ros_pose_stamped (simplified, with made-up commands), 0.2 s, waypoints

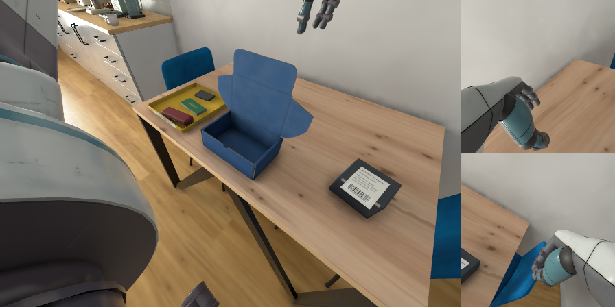R 699 -248 1057, 1 0 -100, 100 0 1, 0, tips 21 51 153, 30 64 155, 6 62 153. L 783 348 1118, -1 -1 -100, -100 6 1, 68, tips 21 -14 153, 30 -101 154, 6 -102 154. Base. Head 49 49. Camera 227 59 1234, 43 49 -76, 75 -66 0
right_pose: {position: {x: 0.6990, y: -0.2476, z: 1.0567}, orientation: {x: 0.706, y: 0.708, z: 0.003, w: 0.001}}
right_gripper: {position: 0.0000}
right_thumb: {thumb_x: 0.0214, thumb_y: 0.0508, thumb_z: 0.1528}
right_index: {index_x: 0.0298, index_y: 0.0642, index_z: 0.1549}
right_middle: {middle_x: 0.0062, middle_y: 0.0619, middle_z: 0.1533}
left_pose: {position: {x: 0.7828, y: 0.3482, z: 1.1176}, orientation: {x: 0.686, y: -0.727, z: 0.001, w: 0.006}}
left_gripper: {position: 0.0677}
left_thumb: {thumb_x: 0.0211, thumb_y: -0.0138, thumb_z: 0.1530}
left_index: {index_x: 0.0296, index_y: -0.1015, index_z: 0.1544}
left_middle: {middle_x: 0.0059, middle_y: -0.1023, middle_z: 0.1544}
base: {forward: 0.0000, left: 0.0000, turn_left: 0.000}
head: {pan: 0.854, tilt: 0.856}

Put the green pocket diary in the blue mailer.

right_pose: {position: {x: 0.6999, y: -0.2486, z: 1.0566}, orientation: {x: 0.707, y: 0.707, z: 0.000, w: 0.000}}
right_gripper: {position: 0.0005}
right_thumb: {thumb_x: 0.0214, thumb_y: 0.0518, thumb_z: 0.1518}
right_index: {index_x: 0.0298, index_y: 0.0622, index_z: 0.1540}
right_middle: {middle_x: 0.0062, middle_y: 0.0629, middle_z: 0.1543}
left_pose: {position: {x: 0.7822, y: 0.3480, z: 1.1186}, orientation: {x: 0.686, y: -0.727, z: 0.001, w: 0.006}}
left_thumb: {thumb_x: 0.0209, thumb_y: -0.0137, thumb_z: 0.1530}
left_index: {index_x: 0.0297, index_y: -0.1009, index_z: 0.1548}
left_middle: {middle_x: 0.0058, middle_y: -0.1017, middle_z: 0.1544}
base: {forward: -0.0430, left: 0.0688, turn_left: 0.024}
